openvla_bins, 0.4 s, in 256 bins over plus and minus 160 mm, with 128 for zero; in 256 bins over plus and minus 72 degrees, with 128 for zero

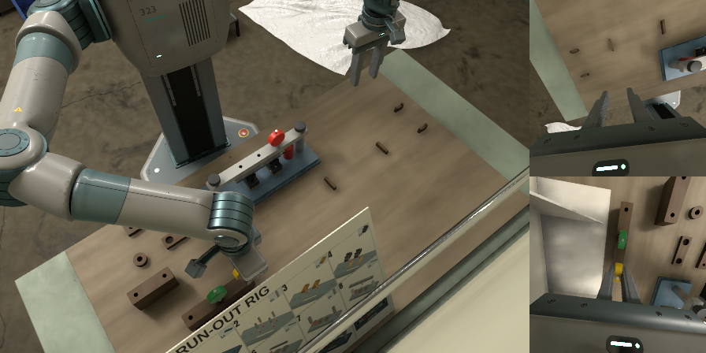R -46 195 884, 3 50 87, -58 -69 42, 15. L 247 -250 1059, 4 50 87, -89 41 -20, 43. Base. Camera 977, -4 -50 -87

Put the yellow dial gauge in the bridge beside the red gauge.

129 96 112 128 128 128 16 128 128 128 128 128 128 87 128 128 128
